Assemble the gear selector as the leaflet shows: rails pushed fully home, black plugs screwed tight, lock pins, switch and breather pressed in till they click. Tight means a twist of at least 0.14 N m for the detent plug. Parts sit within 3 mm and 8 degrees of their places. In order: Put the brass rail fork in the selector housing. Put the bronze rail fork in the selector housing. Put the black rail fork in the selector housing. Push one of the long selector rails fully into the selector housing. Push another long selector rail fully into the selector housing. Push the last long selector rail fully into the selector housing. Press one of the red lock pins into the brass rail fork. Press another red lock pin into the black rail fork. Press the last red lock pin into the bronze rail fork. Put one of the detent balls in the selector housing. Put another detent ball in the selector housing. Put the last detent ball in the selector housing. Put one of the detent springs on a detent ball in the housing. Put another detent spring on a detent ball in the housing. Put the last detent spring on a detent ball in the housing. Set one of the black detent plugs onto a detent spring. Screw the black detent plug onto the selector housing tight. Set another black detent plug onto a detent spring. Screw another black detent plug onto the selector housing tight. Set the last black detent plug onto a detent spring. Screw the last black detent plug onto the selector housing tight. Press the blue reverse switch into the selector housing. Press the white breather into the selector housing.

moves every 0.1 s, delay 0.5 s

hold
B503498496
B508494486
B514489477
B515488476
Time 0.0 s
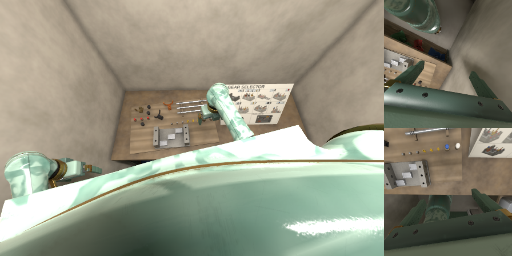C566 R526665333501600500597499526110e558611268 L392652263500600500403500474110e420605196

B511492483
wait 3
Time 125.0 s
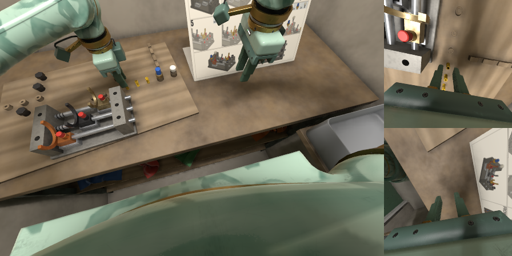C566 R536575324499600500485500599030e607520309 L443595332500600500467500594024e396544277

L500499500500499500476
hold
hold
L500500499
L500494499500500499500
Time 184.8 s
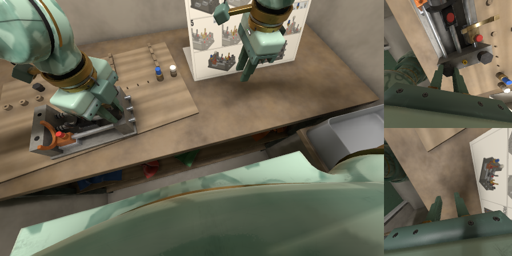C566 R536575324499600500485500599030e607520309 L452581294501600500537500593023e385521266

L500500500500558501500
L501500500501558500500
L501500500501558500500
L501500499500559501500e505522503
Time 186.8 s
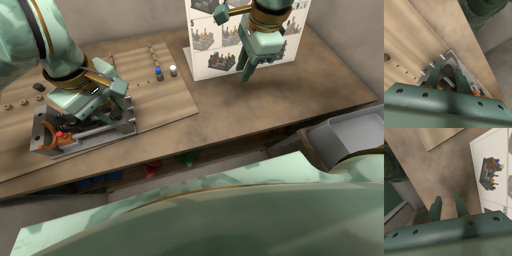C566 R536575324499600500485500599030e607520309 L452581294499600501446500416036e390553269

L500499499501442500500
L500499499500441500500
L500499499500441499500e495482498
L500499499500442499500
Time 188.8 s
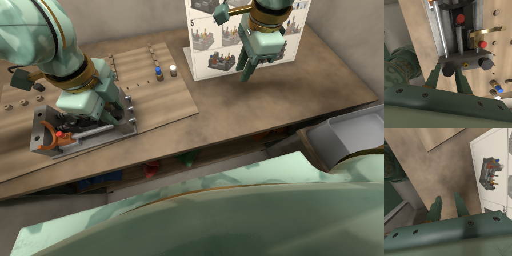C566 R536575324499600500485500599030e607520309 L452581294500600501497499600036e386517266

L499500499500442500500
L500499499500441500500
L500499499500442499500
L500499499500441499500
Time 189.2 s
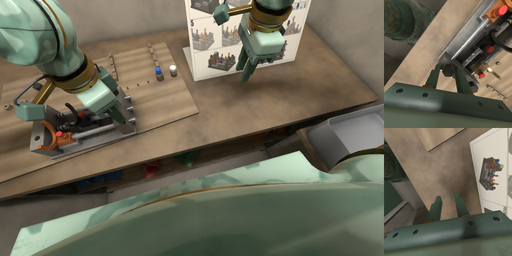C566 R536575324499600500485500599030e607520309 L452581294500600501420499560036e388509265

L499499499500445500500
L500499500500466500500
hold
hold
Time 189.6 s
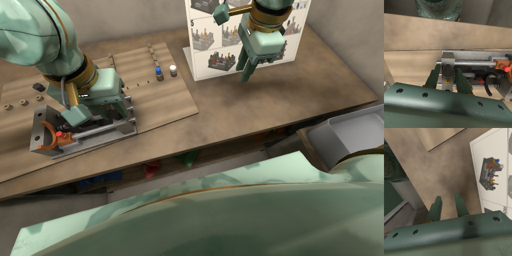C566 R536575324499600500485500599030e607520309 L452581294499600501403500475036e392500263

hold
hold
L500500499
hold
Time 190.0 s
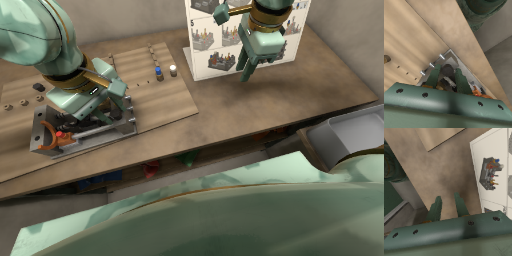C566 R536575324499600500485500599030e607520309 L452581294499600501446500416036e397492262

hold
L500499499
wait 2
L500500499500499500464
hold
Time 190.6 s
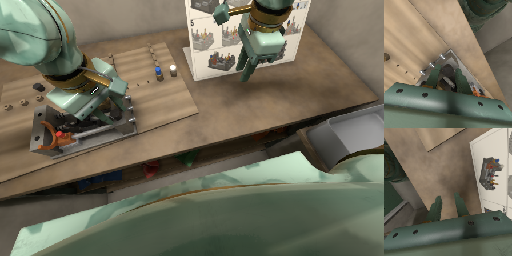C566 R536575324499600500485500599030e607520309 L452581294500600500446500416036e397492262

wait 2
L500499499500504500500
L500500499500524500500
L501500499500545501500
L501500499500554501500
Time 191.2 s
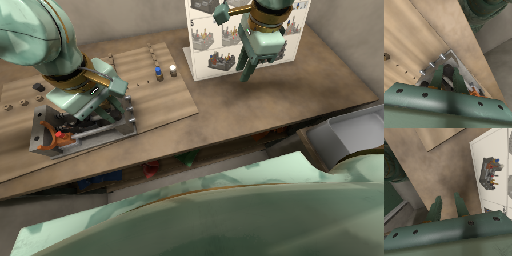C566 R536575324499600500485500599030e607520309 L452581294500600501447500415023e397492262

L501500499500555500500
L501500499500556500500
L501500499500556501500
L501500499500555501500
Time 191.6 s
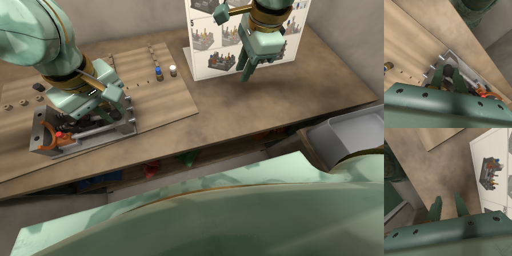C566 R536575324499600500485500599030e607520309 L452581294500600501427500431023e395493262

L501500499500556501500
L501500499500556501500
L501500499500555501500
L501500499500555500500
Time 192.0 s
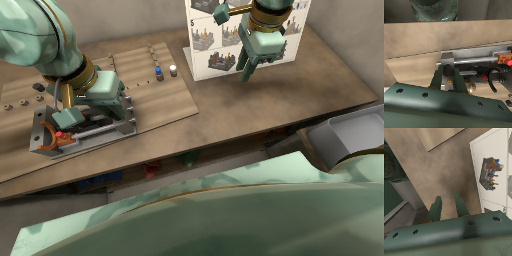C566 R536575324499600500485500599030e607520309 L452581294500600501400500509023e391502263

L501500499500556500500
L501500499501556501500
L501500499501555501500
L501500499500555501500
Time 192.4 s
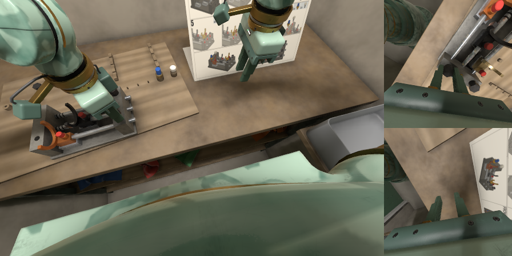C566 R536575324499600500485500599030e607520309 L452581294500600501441500581023e388510265

L501500499500556500500
L501500499500556500500e498520502
L501500499501555500500
L501500499501555500500
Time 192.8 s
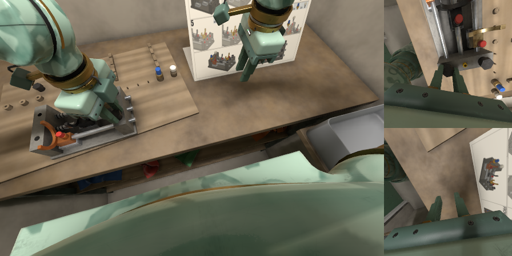C566 R536575324499600500485500599030e607520309 L452581293500600500521500598023e386518265

L501500499500556501500
L501500499500556501500
L501500499500555500500e502522502
L501500499500555500500
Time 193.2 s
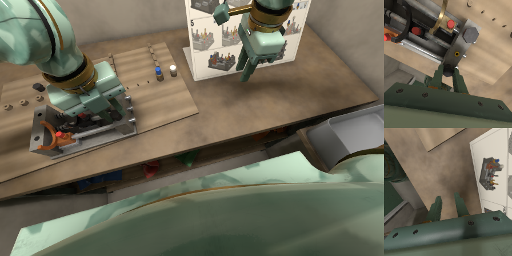C566 R536575324499600500485500599030e607520309 L452582293500600500588500548023e385526266

L501500499500555500500
L501500499500556501500
L501500499501556501500
L501500499500556500500
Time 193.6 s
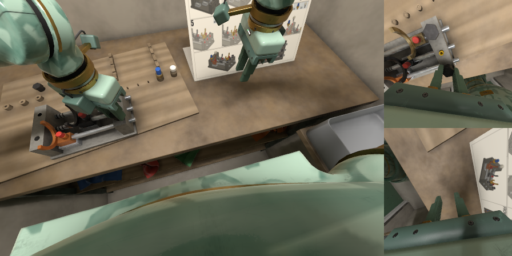C566 R536575324499600500485500599030e607520309 L452582293500600500594500466023e385534267

L501500499500556500500e506522501
L501500499501555500500
L501500499500551500500
L501500499500532501500
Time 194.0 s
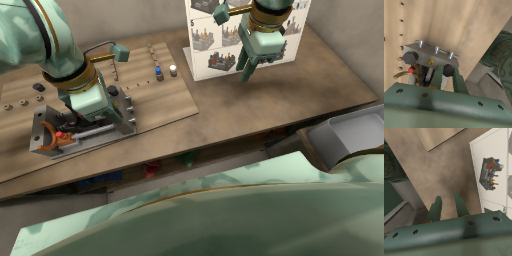C566 R536575324499600500485500599030e607520309 L452582293499600500537500407023e386543268

L501500499501512500500
hold
L500500499500503500500
L500500499500503500518
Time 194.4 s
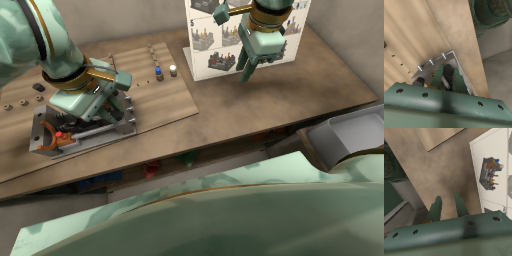C566 R536575324499600500485500599030e607520309 L452582294499600501456500410023e389551268

hold
hold
hold
L499498500500498500500
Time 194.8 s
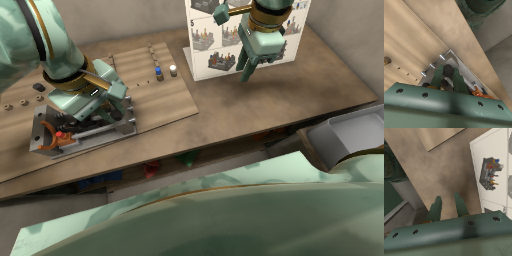C566 R536575324499600500485500599030e607520309 L452582294499600501441501419024e390553269

L491494504500488500500
L480490508500476500500
L466490514500461499500e480487482
L454492519500450499500e477488475
